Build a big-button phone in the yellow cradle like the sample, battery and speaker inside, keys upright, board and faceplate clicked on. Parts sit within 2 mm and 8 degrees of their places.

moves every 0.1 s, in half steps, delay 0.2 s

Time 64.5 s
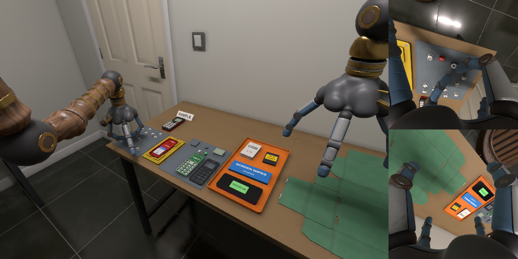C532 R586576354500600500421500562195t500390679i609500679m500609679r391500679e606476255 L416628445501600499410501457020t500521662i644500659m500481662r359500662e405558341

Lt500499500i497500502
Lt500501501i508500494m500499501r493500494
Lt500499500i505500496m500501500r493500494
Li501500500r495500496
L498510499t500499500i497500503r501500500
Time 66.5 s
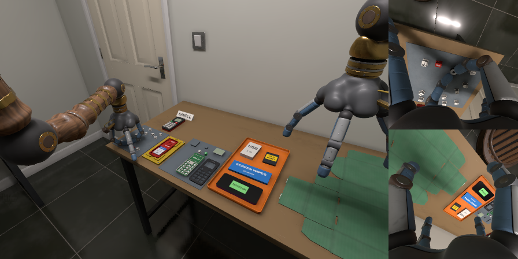C532 R586576354500600500421500561195t500390679i609500679m500609679r391500679e606476256 L416636445500600500410500457013t500517663i646500658m500485663r355500658e405558341

Li499500501r501500501
Lr501500501
L498494499
L498472499r500500499
L503452500r499500499
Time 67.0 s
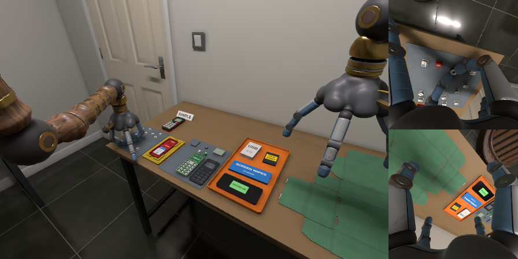C532 R586576354500600500421500561195t500390679i609500679m500609679r391500679e606476256 L416636445500600500410500457013t500517663i644500659m500485663r357500661e405558341

L530454496501500498500r500500499
L560468491502500497500
L591484489503500492500r501500501
L613496490504500491500
L619500489504500491500
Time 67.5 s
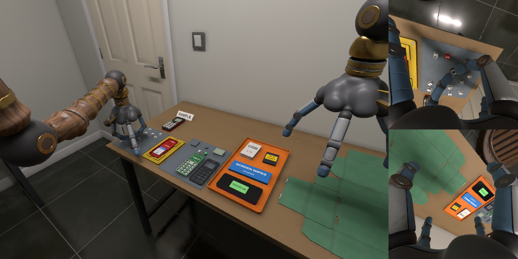C532 R586576354500600500421500562195t500390679i609500679m500609679r391500679e606476256 L423627444501600501410502457013t500517663i644500659m500485663r359500661e405558340

L620500487504500488500
L612500487504500488500
L599506489504500491500
L567520491503502492500
L535530495
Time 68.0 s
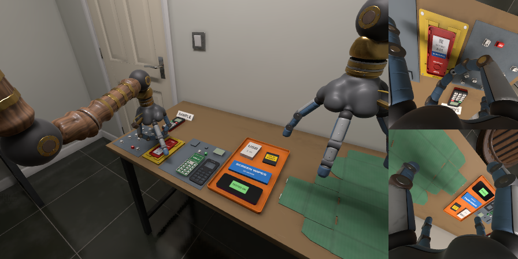C532 R586576354500600500421500561195t500390679i609500679m500609679r391500679e606476256 L455626441510599505410511457013t500517663i644500659m500485663r359500661e409558341

L513524499501500496500
L502510501
L496502499
L497500498
hold
